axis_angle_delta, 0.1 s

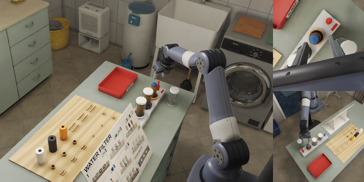R 529 -449 193, 24 -23 -94, -59 -81 4, 48. Base. Camera 155 884 1198, 27 -72 -64, -90 -43 10

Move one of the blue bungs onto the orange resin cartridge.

position: 1.4 0.5 -0.2; rotation: -0.05 -0.61 -0.79 7.0
